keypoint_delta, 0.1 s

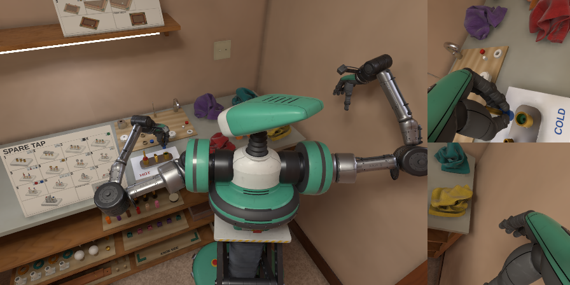R 527 533 884, 0 100 0, 2 0 100, 96, tips 15 -12 123, 21 106 124, 4 106 125, -13 107 122, -28 104 102. L -241 786 898, -1 100 -1, -37 -1 -93, 5, tips 15 -36 124, 23 -53 125, 7 -59 126, -10 -43 56, -22 -42 50. Base. Camera 920, 0 66 75, 100 0 0

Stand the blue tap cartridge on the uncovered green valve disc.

R500500500t500500500 L503504497501501503500501494t499490497i500501500m499509496r500500500l500500500 B500500500
